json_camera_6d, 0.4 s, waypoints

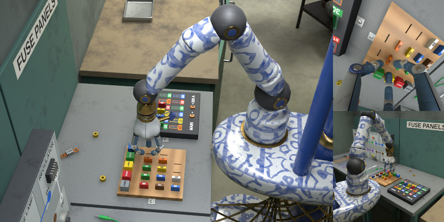R -62 128 1540, 0 74 67, -7 67 -74, 27, tips 0 -22 146, 18 11 146, -18 11 146. Base. Camera 1212, 1 -74 -68
{"arm": {"position": [-0.062, 0.128, 1.540], "rotation": [0.997, 0.049, -0.057, -0.075, 0.673, -0.736], "gripper": 0.027, "thumb": [0.000, -0.022, 0.146], "index": [0.018, 0.011, 0.146], "middle": [-0.018, 0.011, 0.146]}, "base": [0.000, 0.000, 0.000]}

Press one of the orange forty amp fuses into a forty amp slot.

{"arm": {"position": [-0.063, 0.146, 1.548], "rotation": [0.997, 0.050, -0.056, -0.075, 0.669, -0.740], "gripper": 0.027, "thumb": [0.000, -0.022, 0.146], "index": [0.018, 0.011, 0.146], "middle": [-0.018, 0.011, 0.146]}, "base": [0.000, 0.000, 0.000]}
